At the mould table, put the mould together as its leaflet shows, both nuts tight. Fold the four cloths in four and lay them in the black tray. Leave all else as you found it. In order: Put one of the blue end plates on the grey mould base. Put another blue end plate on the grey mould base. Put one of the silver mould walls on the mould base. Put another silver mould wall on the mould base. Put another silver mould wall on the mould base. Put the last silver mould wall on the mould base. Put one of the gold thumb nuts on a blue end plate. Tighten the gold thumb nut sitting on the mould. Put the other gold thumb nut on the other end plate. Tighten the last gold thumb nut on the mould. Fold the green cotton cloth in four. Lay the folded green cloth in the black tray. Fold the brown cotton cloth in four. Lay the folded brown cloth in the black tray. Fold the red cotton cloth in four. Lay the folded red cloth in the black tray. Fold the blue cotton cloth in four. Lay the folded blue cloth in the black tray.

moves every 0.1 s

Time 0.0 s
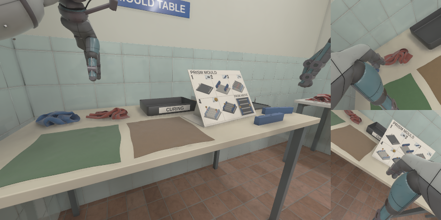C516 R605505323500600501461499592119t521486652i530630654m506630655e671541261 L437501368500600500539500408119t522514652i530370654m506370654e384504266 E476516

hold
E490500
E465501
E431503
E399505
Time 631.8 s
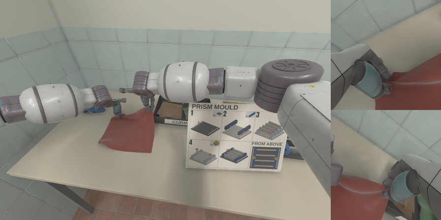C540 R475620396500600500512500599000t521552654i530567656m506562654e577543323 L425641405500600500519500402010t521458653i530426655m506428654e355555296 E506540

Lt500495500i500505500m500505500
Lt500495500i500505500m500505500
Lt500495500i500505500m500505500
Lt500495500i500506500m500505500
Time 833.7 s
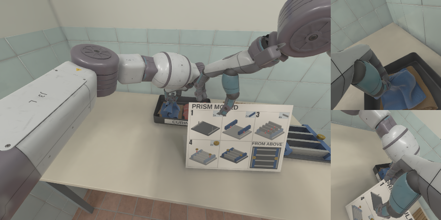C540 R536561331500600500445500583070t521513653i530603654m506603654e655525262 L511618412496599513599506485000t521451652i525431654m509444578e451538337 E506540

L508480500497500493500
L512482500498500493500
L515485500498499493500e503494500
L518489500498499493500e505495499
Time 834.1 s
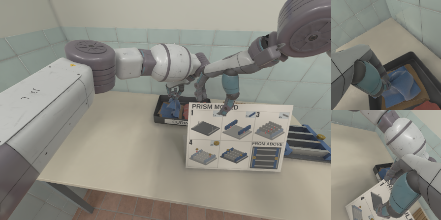C540 R536561331500600500445500583070t521513653i530603654m506603654e655525262 L516611412505599509599496486000t521451652i525431654m509444578e450536337 E506540

L520491501498499493500e507497499
L522492500498499492500e509499500
L522493500499499493500
L520496500499500494500
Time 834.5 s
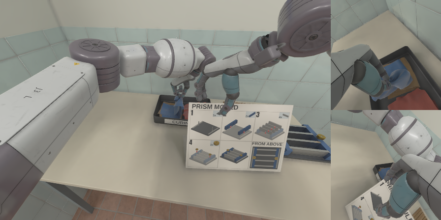C540 R536561331500600500445500583070t521513653i530603654m506603654e655525262 L525608412515599507598486487000t521451652i525431654m509444578e453535337 E506540

L520502499499500495500
L519507499
L520510499
L519513499
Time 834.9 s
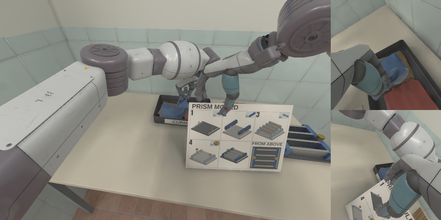C540 R536561331500600500445500583070t521513653i530603654m506603654e655525262 L533611411518598506598483487000t521451652i525431654m509444578e459538337 E506540

L519515498
L517515499
L516514499
L513511499
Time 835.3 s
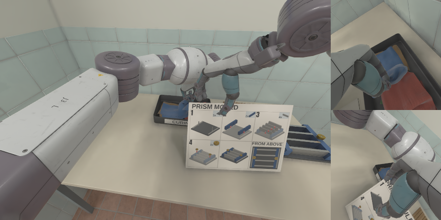C540 R536561331500600500445500583070t521513653i530603654m506603654e655525262 L540616411518598506598483487000t521451652i525431654m509444578e467542336 E506540

L512510498
L509508499e509510498
L507506499e506511498
L503504500
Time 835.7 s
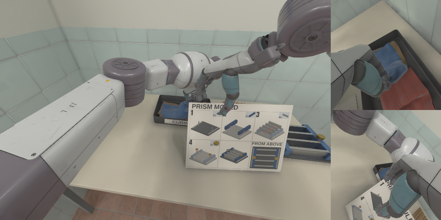C540 R536561331500600500445500583070t521513653i530603654m506603654e655525262 L543619410518598506598483487000t521451652i525431654m509444578e471546335 E506540

hold
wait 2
L500499500
hold
hold
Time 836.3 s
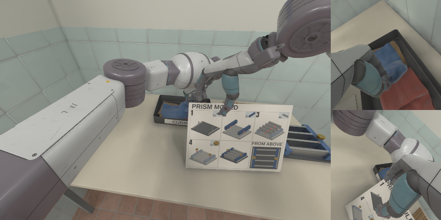C540 R536561331500600500445500583070t521513653i530603654m506603654e655525262 L543620410518598507598483487000t521451652i525431654m509444578e471547335 E506540

L498499500
L494498501500500501500
L490497501500500502500
L487496501500500503500
